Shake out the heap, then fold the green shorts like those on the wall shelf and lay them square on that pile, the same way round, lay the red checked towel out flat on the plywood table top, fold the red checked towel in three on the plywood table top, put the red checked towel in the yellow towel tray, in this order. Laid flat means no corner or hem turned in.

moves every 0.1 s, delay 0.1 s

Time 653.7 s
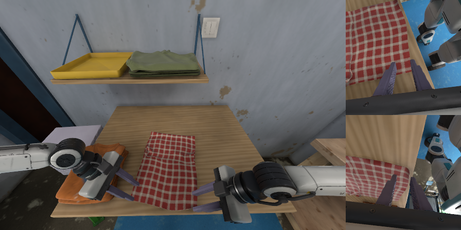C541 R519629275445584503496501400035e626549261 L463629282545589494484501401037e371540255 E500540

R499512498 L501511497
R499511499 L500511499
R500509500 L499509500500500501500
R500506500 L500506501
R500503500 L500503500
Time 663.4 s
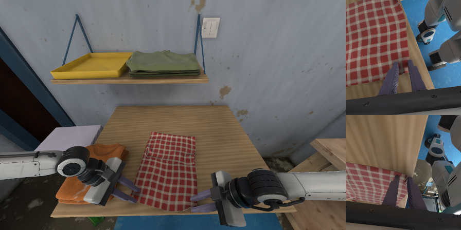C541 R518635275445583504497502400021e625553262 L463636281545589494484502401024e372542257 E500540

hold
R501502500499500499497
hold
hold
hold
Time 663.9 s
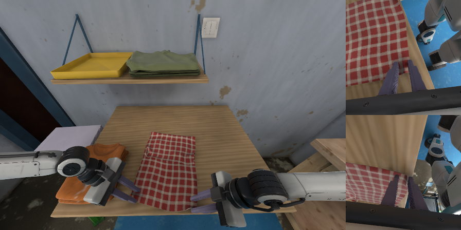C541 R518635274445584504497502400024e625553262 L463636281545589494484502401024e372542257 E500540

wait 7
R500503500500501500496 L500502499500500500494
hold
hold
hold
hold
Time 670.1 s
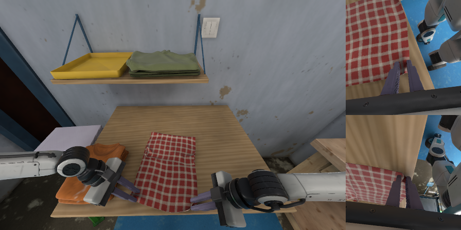C541 R518635275445584504496502400012e625553262 L463636281545589494484502401017e372542256 E500540

R500503499499500499503 L500502499500500500497
hold
L499502499499500500503
hold
R501503500500500500496 L500502499499500500497
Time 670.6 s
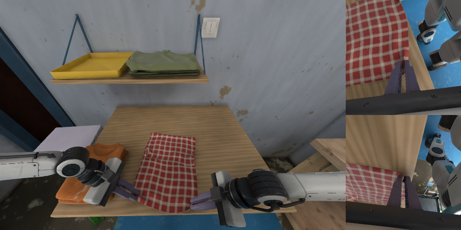C541 R518635275445584504496502400012e625553262 L463636281545589494484502401009e372542256 E500540

hold
L499502500500500501496
hold
R501503499499500499500
hold
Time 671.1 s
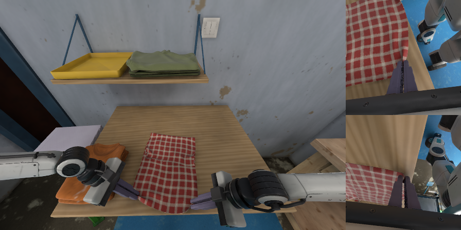C541 R518635275445583504496502400006e625553261 L463636281545589494484502401003e372542256 E500540

R500503499499500499495 L500502500500500500495
hold
R501503500
hold
hold
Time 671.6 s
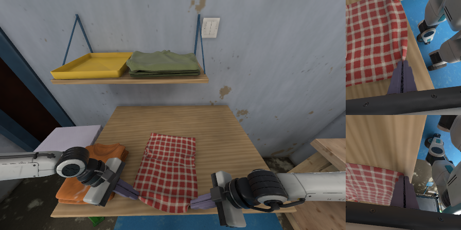C541 R518635275445584504496502400001e625553262 L463636281545589495484502401002e372542256 E500540

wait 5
R500501498499500499500 L499501497498500501500
R500500495497500499500 L499499494496499501500
R500498491494500500500 L499497492494499501500
R499497489491500500500 L499496490492499501500
R499496488491500500500 L499496488491499501500
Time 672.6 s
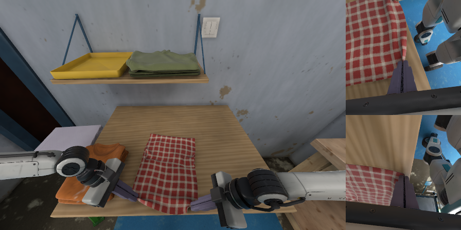C541 R518635272445584500496497400001e625552262 L463635279544589490485497401002e372542256 E500540

R498496486492499500500e498495505 L499496486491500501500
R498496484492499500500e498495505 L499496484492500502500e502496503
R498497484491500500500 L498497484492500502500e502496504
R498498484492500500500 L498498484491500501500
R498499485492500501500 L498499484491500501500
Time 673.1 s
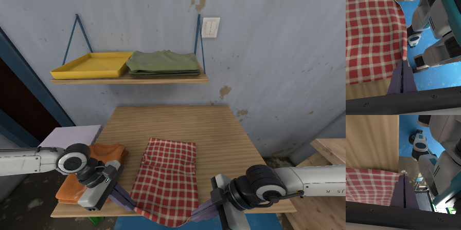C541 R517633265446583486496481402001e624550264 L462633271542588477486481403002e373541258 E500540

R498499486492500501500 L499499486492500501500
R499499488493500500500 L499499488493500501500
R499499490495500500500 L499499491495500501500
R499500493497500500500 L499500493497501501500
R500501496 L500500496
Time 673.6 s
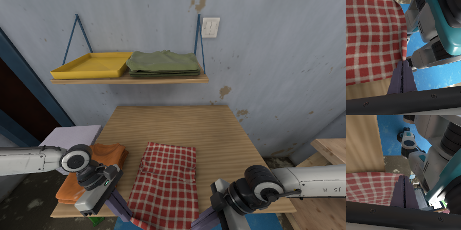C541 R517632257445580476496469405001e623551264 L462632264541584465487468406002e373542259 E500540

L500500498499500500500
hold
hold
R500500500
R500499500 L500500501
R500497503 L500498504501500500500
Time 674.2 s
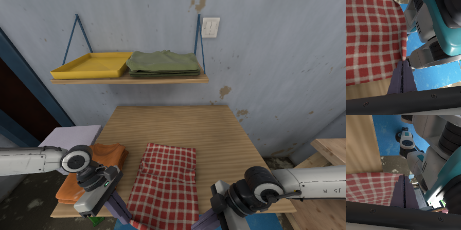C541 R517632256445580475496468405001e623552264 L461632263540584464486466407002e373542259 E500540

R500494507 L501495507
R501491511501500501500 L501491511503499499500
R501489514503501501500 L501489514504499499500
R501486517505501501500 L502486517505499498500
R502484518506501501500 L502485519506499497500
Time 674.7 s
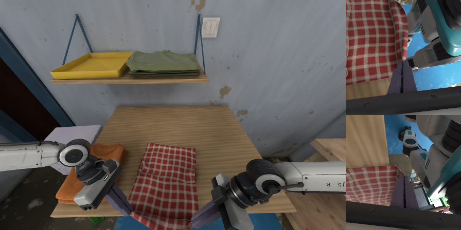C541 R517628262444580478496471404001e624550264 L462628268542585468487471405002e373540258 E500540

R502483520506501500500 L502483521506499497500
R502483521506501500500 L502483521506500497500e499493497
R502483522507501501500e503488497 L502483522506499496500e497492496
R502483521507501501500 L503483521506499496500
R502483521507501500500 L503482522507499496500
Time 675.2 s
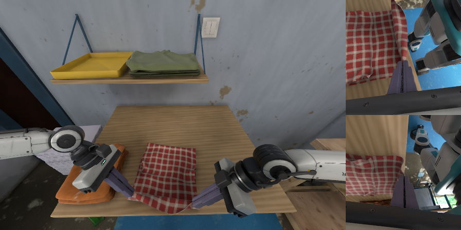C541 R518618273443581489494483402001e626544261 L463619280548585479487483402002e371537255 E500540

R503483522507501500500 L502483523507499496500
R503484523507501500500 L502484523506499495500
R502485524507501501500 L503485523506499495500
R502487524506501501500 L503488524506499495500
R503490525506501501500 L503491525506499495500
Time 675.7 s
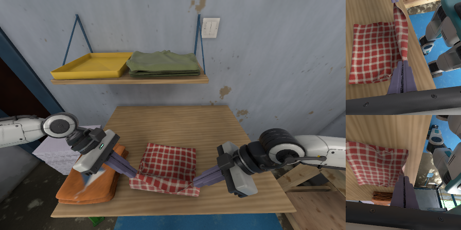C541 R519610285442581501493496400001e628541260 L464610293555583490488496401002e370536253 E500540

R503495526505500501500 L503495525505500495500
R503499525503501500500 L503499525503500496500
R502504525502501500500 L503504525502499497500e506500511
R502508525502501500500e496500509 L503508524501499497500
R503511523501501500500 L502511523
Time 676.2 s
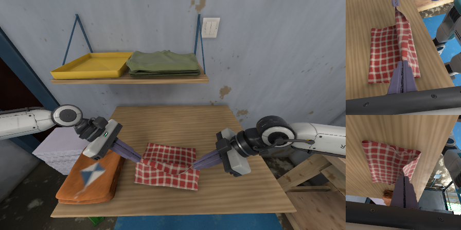C541 R520608299441581507491502400001e627540261 L466609306561579495489503401002e372537257 E500540

R503513522500501500500 L502513522499499498500
R502516521498501500500 L502515520
R502517521498501500500 L502517520498499499500
R502517520498501500500 L502517520498499499500
R503517519498501500500 L502517519498500499500
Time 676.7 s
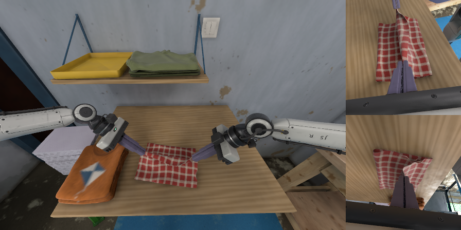C541 R522617311441581505490499401001e623543267 L467617318563577493490500401002e378541266 E500540

R502516519496501501500 L502517519496500500500
R502515518495500501500 L502516518494499500500
R502514516495500501500 L501514515494499501500e518506517
R502512513495500500500 L501512513496500501500
R502509510496500500500 L501508511497500501500
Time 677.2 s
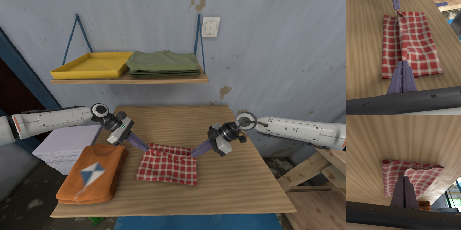C541 R523625321440580498490490401001e617548273 L468625327564576487490491401002e387547275 E500540

R501507508 L501507507
L501504504499500500500
hold
hold
hold
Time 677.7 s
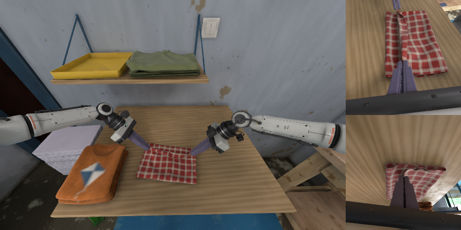C541 R523627323440580496490488401001e614550276 L468628330563576484490488401002e392549279 E500540

hold
hold
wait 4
R500501502499501501500 L499501501499500500500
R501502503497501502500 L499502503497500500500
R501503504495501503500 L500502504495500500500
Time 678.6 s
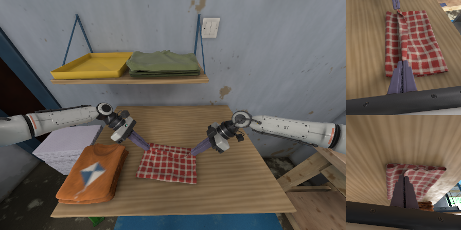C541 R523628324440580496489487401001e614551276 L468628330563576483490487401002e392549279 E500540

R501503504494501504500 L500502504494499500500
R501504505494501504500 L500503505493499499500
R501504506493501505500 L500504505492499499500
R501503506493501505500 L500504506492500499500
R502503506493501505500 L500503506492500499500
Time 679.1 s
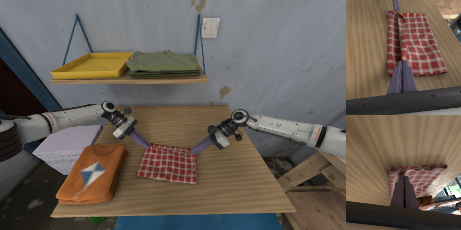C541 R524629327433573488489474404001e611555277 L468629333565572475490475404002e399553284 E500540

R501503505493502505500 L500503506492500500500
R501503504494502505500 L500503504493499500500
R501502504496501504500 L500502503495499500500e516511505
R501502503497500502500 L500501503497500500500
R500501502
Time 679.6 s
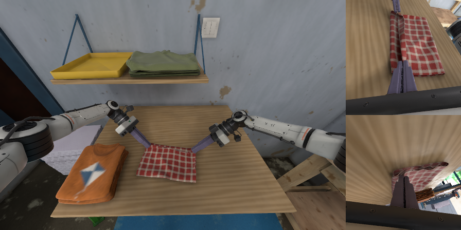C541 R524631329427566482490463408001e607560279 L468631335566567466491463407002e410559288 E500540

hold
L499500500500500500500
hold
hold
hold
R500500500500501500510 L500500500500500500510
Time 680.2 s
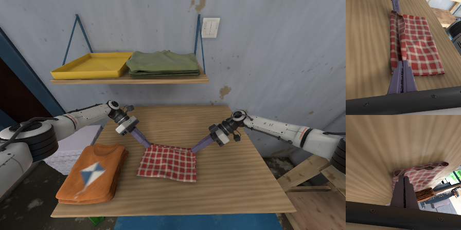C541 R524631330427566481490462408001e606561280 L468631336566567466490463408002e412560289 E500540

R500500500500501500508 L500500500500500500507
R500500500500500500500
R500500500
hold
hold
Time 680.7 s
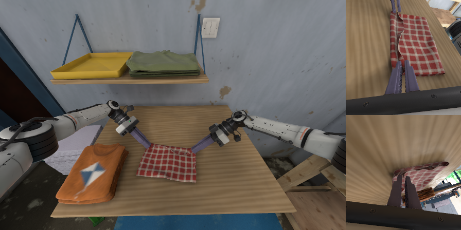C541 R524631330427566482489462408009e607561279 L468631336566567466490463408008e412560289 E500540

hold
hold
hold
R500500500500500500497
hold
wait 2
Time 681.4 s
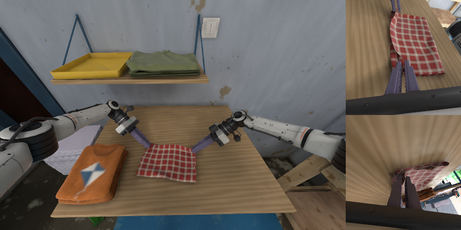C541 R524631330427566482489462408009e606561280 L468631336566567466490463408008e412560289 E500540

R500500500500500500506
hold
hold
hold
hold
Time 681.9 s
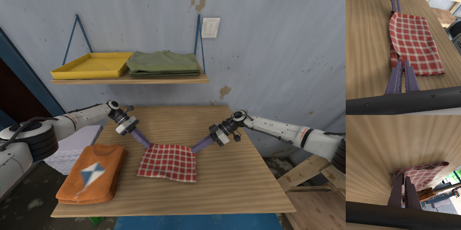C541 R524631330427566482489462408008e606561280 L468631336566567466490463408008e412560289 E500540

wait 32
R500500500500500500508 L500500500500500500508
R500500501 L501500501
R501500503500500500514 L501500503500500500514
R501500504 L501500504
R500500504 L500500504
R500500504 L500500504
R500500504 L501500503
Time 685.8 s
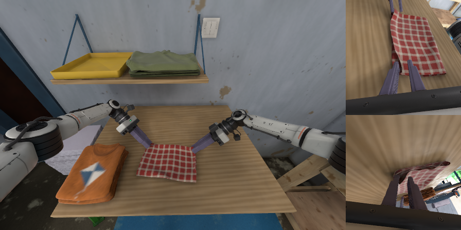C541 R524631331427566481489462408022e605561280 L468631337566567466490463408022e415560290 E500540

hold
hold
hold
R500496500501500499500 L500499500
R500492499503499498504 L500498500501500499500
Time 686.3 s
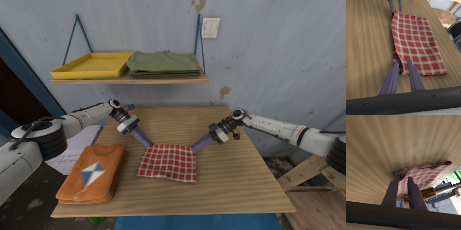C541 R524631332427566482489462408022e605561281 L468631338566567466490463408022e417561290 E500540

R500489499506498497500 L499497500503500498500
R499488499508498495506 L499496500505499498503
R499490498508499491500e507478501 L500495500506499498503
R499492497506499488500 L500493499506499497500
R499494498505498486500 L500493499506499497500
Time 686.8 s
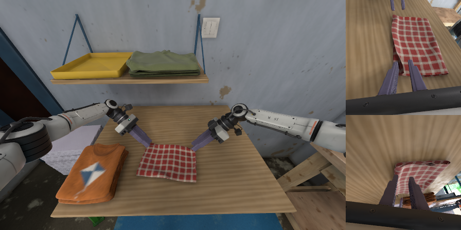C541 R524626331434574488489474404028e609554280 L468629338568568471490469405025e409559288 E500540

R498495498505498486505 L500494499506500497500
R498495497505498486500 L501495499506500497500
R498496497505498485500 L501495498506500498503
R498496498505498485500 L502496497506500499500
R498496498504498486504 L502497498507500499500
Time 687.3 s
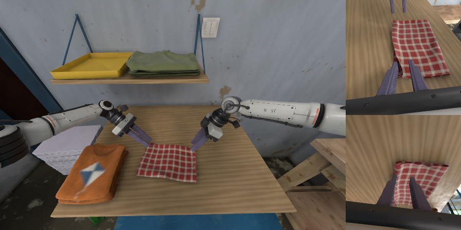C541 R523623330459591495487489402033e605542284 L468625337571567480489482402028e399557283 E500540

R498496498504499486500 L502498498507500499500
R498496498503499486500 L502498497506501499504
R498498498501499485500 L502498496507501499500
R498499499500500485504 L502498497507500500500
R498498500500500485500 L502498497507500500500
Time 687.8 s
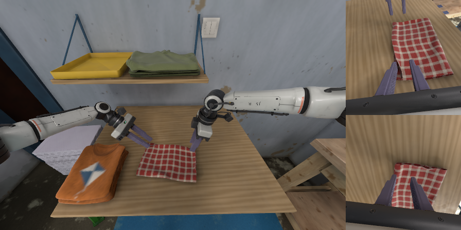C541 R522621329484599500487497401041e595533290 L470624335572569488488495401032e392556278 E500540

R498498499500500485500 L503497497507501499504
R497499499500500485500 L503497497506501499500
R497499499499500485503 L504497497506500500505e493493496
R498498499499500485500 L504497498506500502500e493492495
R498498499500500485500 L505496498506500503503e495493497
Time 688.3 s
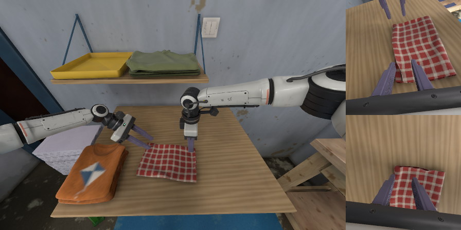C541 R521620329510599499487501401044e577528296 L471623334572569496488507401041e387554274 E500540

R498498499500500486500 L506496498505500503500
R498498499500500488500 L505496498504499502500
R498499500500500492500 L504497498503499502500
R498499500500500495500 L503497499502500501500
hold
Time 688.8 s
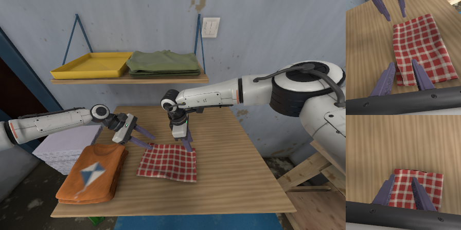C541 R520619328533594499487504401044e560528297 L474621333568573503488515402044e385550273 E500540

hold
hold
R500502501 L501502501
R500505502500500499503 L501504502499500501500
R500507503 L500505503498500501500
R499508504501499499500 L500506504498500502500
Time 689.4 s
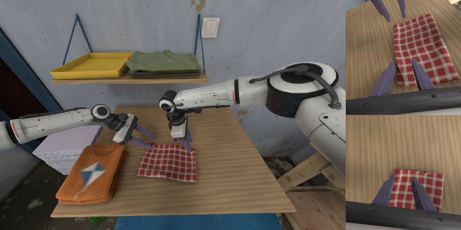C541 R519620329535594499487504401044e558529297 L474621333568573503488515402044e386550274 E500540

R498510504501499498500 L501508506497500502500
R498512504501500497500 L501509507497500502500
R499513506502500498500 L500510507497500502500
R500513506501500498500 L500511507496500502500
R500513505498500499500 L501511506495500503500
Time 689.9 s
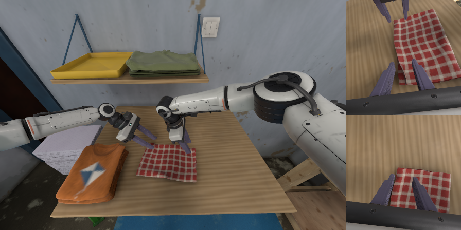C541 R519626331538592501488506401047e554533298 L475626336565576498487509401044e391552278 E500540

R499513504496500500500 L501511504494500503500
R499512503495500501500 L500511503494499502500
R500510501494500501500 L500510502494499502500
R500508501494499501500 L500508502495500503500
R500508501494500501500 L501507501495500502500
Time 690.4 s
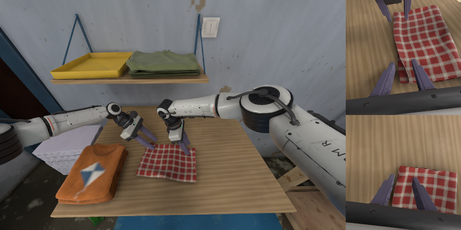C541 R519632333539592493488498401047e549540297 L475632339562578490488497401044e398555283 E500540

R500506500496500501500 L501505500496500502500
R499504500498500501500 L500503500
L500501501
L499501501500500500500
L500500500
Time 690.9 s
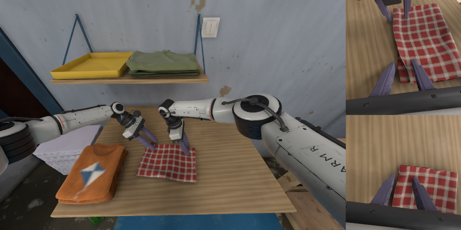C541 R519635333537592487488491401047e547544297 L475634339560579486488492401044e403556285 E500540

hold
L500500500
hold
R500501500500500500497 L500501500500500500497
R500502500 L500502500
L500502500
R500501499 L500501499500500500497
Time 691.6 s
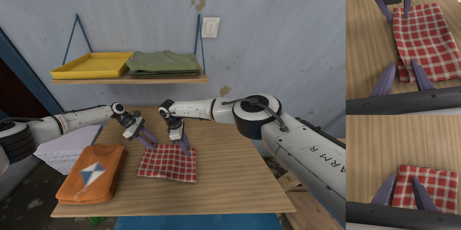C541 R519635333537592487488491401047e547545297 L475634339560579486487491401041e403557285 E500540

R500501498500500500493 L500500499500500500493e500496501
L499500498
R500500498499500500496 L499500498500500500497
R500500497 L500500498
R499500498500500500497 L500500499500500500497
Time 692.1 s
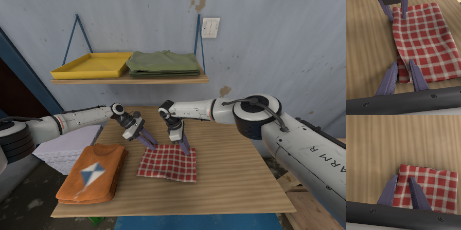C541 R519636332537592487488491401033e547545297 L475635338560579486487491401031e402556285 E500540

R499500498 L500500499
R500500498500500500496 L500500498500500500496
L500500498
R500500498500500500496 L499500498500500500497
L499500498
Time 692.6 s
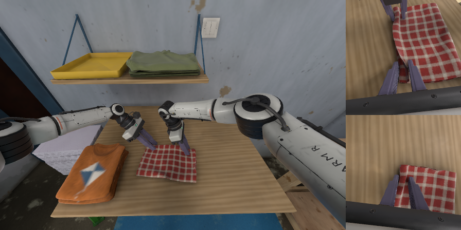C541 R518636331537592487488491401026e548544297 L475635337560579486488491401024e401556285 E500540

R499500498500500500497 L500500498500500500497
R500500498
R500500498500500500496 L500500499500500500496
R500500498 L499500498
R499500498500500500496 L499501498500500500496
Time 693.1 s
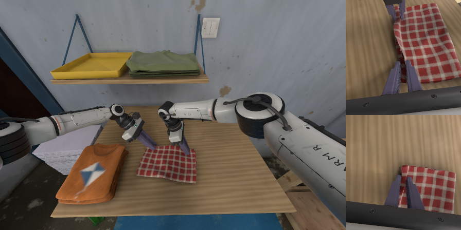C541 R518635330537592487488491401015e548544297 L475635337560578486488491401014e401556284 E500540

R500500498 L500501498
R500501498500500500496 L500501498500500500496
L499500498
R500500498500500500494 L499500498500500500494
L500501498500500500494
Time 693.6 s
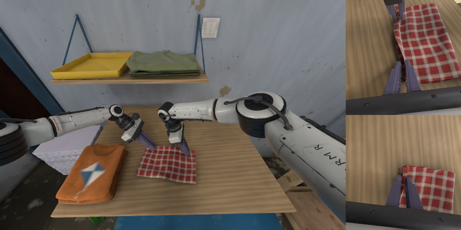C541 R518636329537592488488492401012e549544297 L474635336560578486488492401011e399556284 E500540

R500501498500500500495 L500501498
R500501498500500500495 L500500498
R500500498500500500495 L500500498
hold
hold
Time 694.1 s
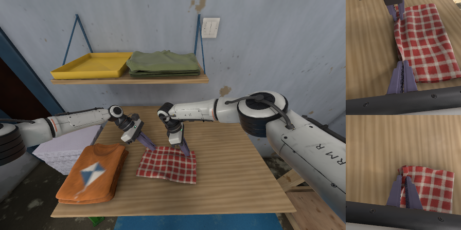C541 R518635328537592488488492401011e549543297 L474635334561578486488492401003e399555283 E500540

hold
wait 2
R500499499 L500499499501501500500
R499496498502500499500 L500497498502501500500
R499493497505501499500 L499494497504500500500
R500492496506501499500 L499491496506501500500
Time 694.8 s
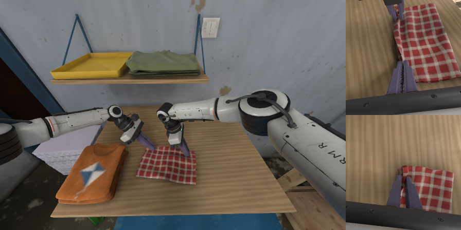C541 R518634328538592490488494401011e550542297 L474634334560579487487494401003e398555282 E500540

R500490495507501499500e502483501 L499489495508501499500
R499488494508502498500 L500488494508501498500
R499487493507501498500 L499487493508501499500
R499486493506500499500 L499486493507500499500
R499486493505500499500 L499485492506500499500e485489488
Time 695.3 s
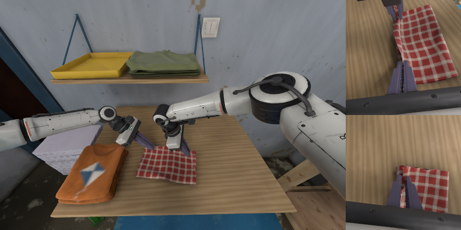C541 R518628324540591502486508401011e552533297 L474627331561579498485509401003e389551277 E500540

R498486492505500499500 L499485492506500499500e486490488
R498486491504500499500 L498486492505500499500e488492489
R499486491503501500500 L498487491504501499500e489493489
R499487491502501500500 L499487491e491492491
R499487491502500499500 L499487491501500499500
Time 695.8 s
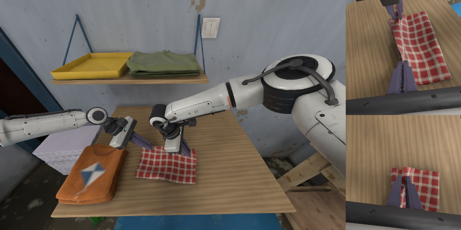C541 R517621320541591509486516402011e554525297 L473620326563578505486518403003e382546270 E500540

R499489492 L498489492501500499500
R498490493501500500500 L499490493
R499493494 L500493494501500500500
R500495496 L500495495
R500497497
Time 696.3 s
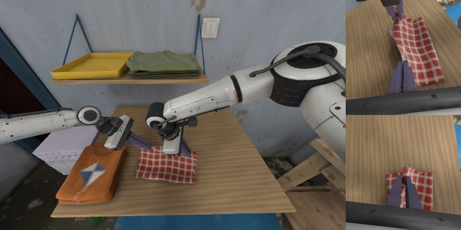C541 R516615316541590512486519403011e554520296 L473615322563577507486520403003e378543267 E500540

L499499500
hold
L500500500
hold
R500501500
R500502502 L501502501
R501504503 L501504503
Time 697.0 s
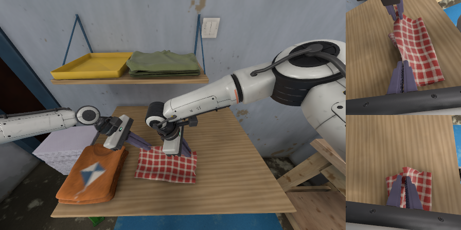C541 R516615315541590511486518403011e554520295 L472614322563577507486520403003e378543266 E500540

R501506504 L501506504
R501507505 L500507505499500500500
R501508506499500500500 L501508507
R501509507 L502509508499500500500
R501510507499500500500 L502511508
